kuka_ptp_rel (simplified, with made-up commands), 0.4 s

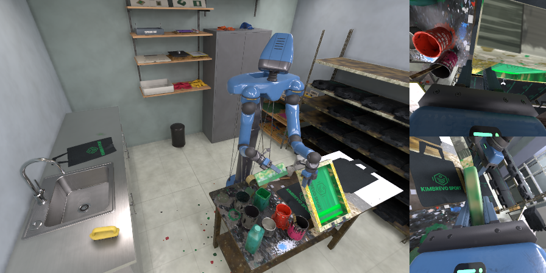R joints 26 -1 129 57 -90 81, 502 -215 340, 67 61 -42, 66 -24 71, 26. L joints -27 45 68 -3 -107 27, 627 -52 269, 11 0 -99, -1 100 0, 28. Torso joints 750. Base. Camera 1187 -1057 1260, -76 33 -56, 39 92 2

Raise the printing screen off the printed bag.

R: PTP_REL {A1 0.09, A2 -0.14, A3 0.27, A4 0.07, A5 -0.08, A6 0.02}
R: GRIP(0.0)
L: PTP_REL {A1 0.93, A2 4.72, A3 -5.72, A4 0.11, A5 1.04, A6 -0.84}
L: GRIP(54.9)
